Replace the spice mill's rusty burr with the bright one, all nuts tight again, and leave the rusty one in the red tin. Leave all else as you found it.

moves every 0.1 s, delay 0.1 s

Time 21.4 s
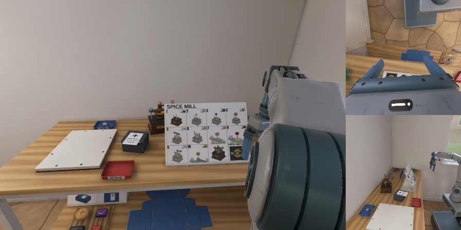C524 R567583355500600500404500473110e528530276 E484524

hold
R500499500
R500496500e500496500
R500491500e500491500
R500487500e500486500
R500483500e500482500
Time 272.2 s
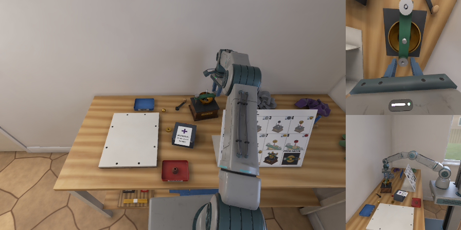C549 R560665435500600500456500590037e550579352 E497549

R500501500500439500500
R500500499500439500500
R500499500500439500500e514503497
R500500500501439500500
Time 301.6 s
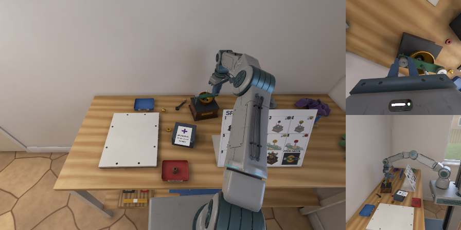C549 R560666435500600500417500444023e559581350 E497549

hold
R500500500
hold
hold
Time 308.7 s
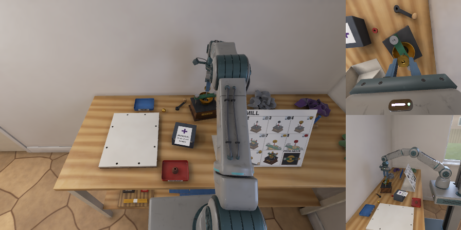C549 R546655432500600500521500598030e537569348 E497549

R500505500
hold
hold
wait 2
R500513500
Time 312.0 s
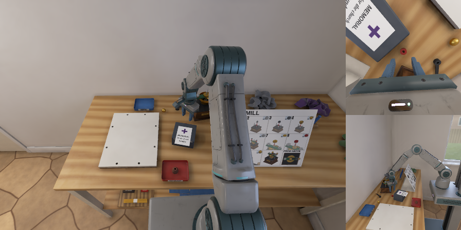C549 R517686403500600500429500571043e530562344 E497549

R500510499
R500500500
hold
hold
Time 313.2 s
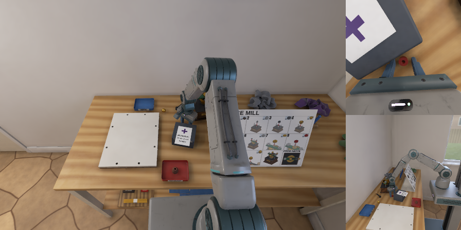C549 R517702403500600500422500563043e529572350 E497549

hold
R500500500500500500460
R500500500500500500460
R500500500500500500474
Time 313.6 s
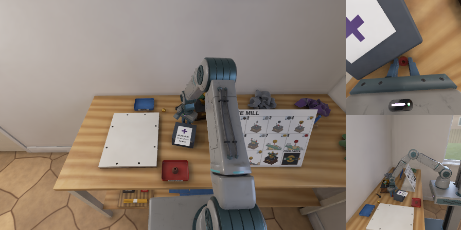C549 R517702403500600500422500563025e529572350 E497549

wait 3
R500494500
R500485500
R500467500e507478488
R501452500
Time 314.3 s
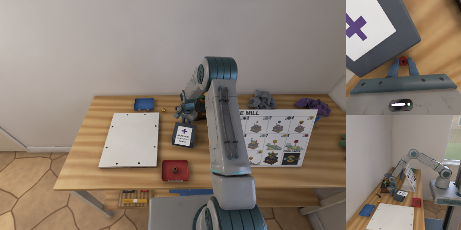C549 R517699403500600500422500563024e529571349 E497549

R504440503
R507438506
R513439513
R520443520
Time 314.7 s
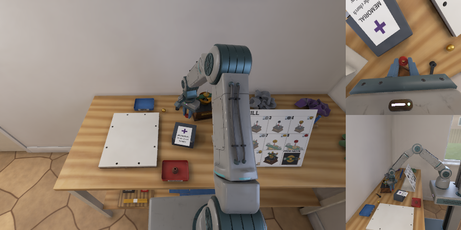C549 R518677404500600500422500563024e532558341 E497549

R528452528
R535462535
R541472540
R543480542
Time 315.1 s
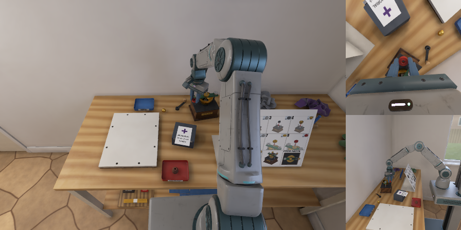C549 R529657415500600500422500563024e538554338 E497549

R540488540
R533495534
R520499520
R508499507
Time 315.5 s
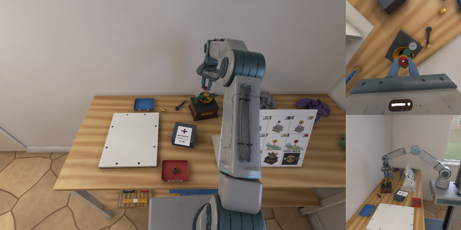C549 R544651430500600499422500563024e544566346 E497549

hold
hold
hold
R500507501
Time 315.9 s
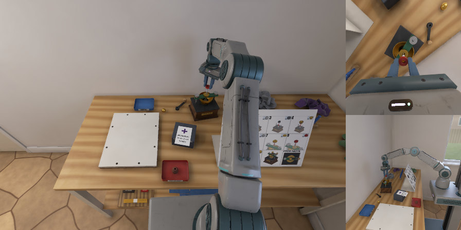C549 R546651432500600500422500563024e545568347 E497549

R500512501
R500515501
R500511500
R500506500
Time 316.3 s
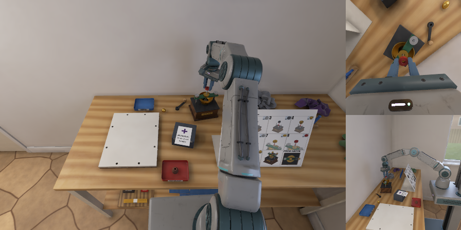C549 R546655432500600500422500563024e545570348 E497549

hold
hold
hold
R500510500
R500520500
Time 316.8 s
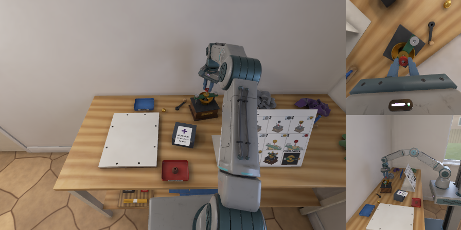C549 R546657432500600500422500563024e545571348 E497549

R500523500
R500515501
R500506500
hold
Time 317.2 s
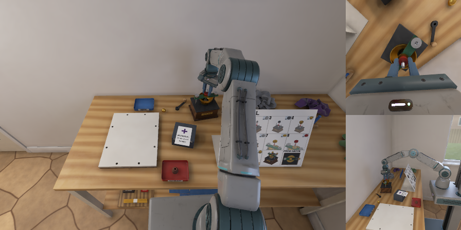C549 R546664432500600500422500563024e545573350 E497549

hold
R500501500500500500520
hold
hold
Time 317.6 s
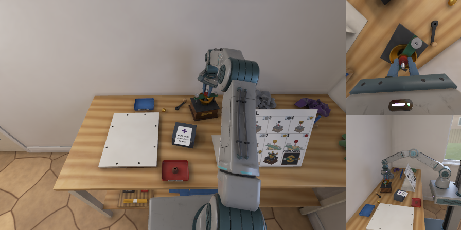C549 R546664432500600500422500563030e545573350 E497549

hold
hold
hold
R500478500
R499457500500496500500
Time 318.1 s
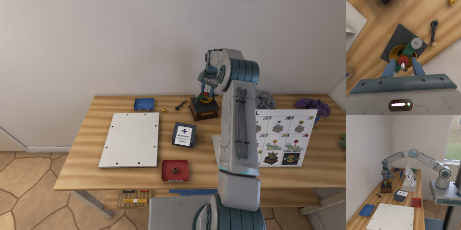C549 R546664432500600500422500563044e545573350 E497549

R492449501501478500500
R483462502501457500500
R470483505501445500500e499497497
R461500506502443499500e497504503
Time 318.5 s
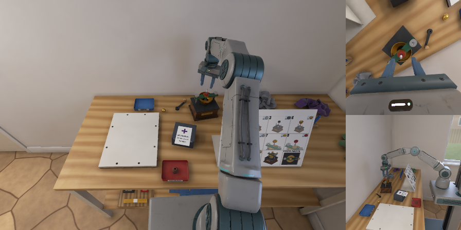C549 R543648433500600501407500538044e544567347 E497549

R458515505502443500500e494509506
R458522505502443500500e493513508
R461527504502443501500
R463528504502443501500
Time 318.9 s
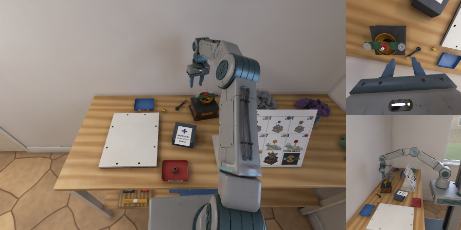C549 R527652435499600503408500460044e543571349 E497549

R467531504501443502500
R468534504501443502500
R473538503501443502500
R477540502501442502500
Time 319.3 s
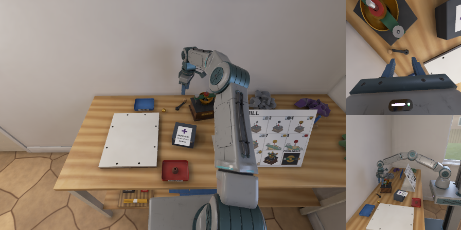C549 R513664436494600501465499406044e540581354 E497549

R482542501501443502500
R486544501500443502500
R491543500500445502500
R496539500499451502500
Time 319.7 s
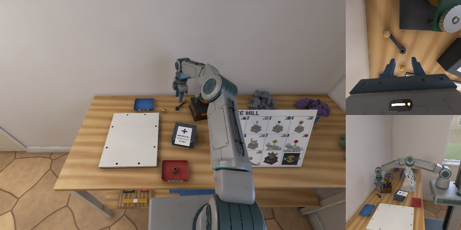C549 R505681437492600496543500410044e537597359 E497549

R499524500500469501500
R499510500
hold
hold
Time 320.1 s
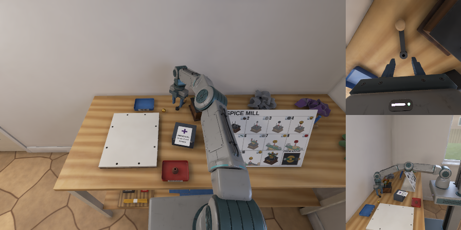C549 R504692437494599492579500439044e533609360 E497549

hold
R501513500
R501525500
R501528500
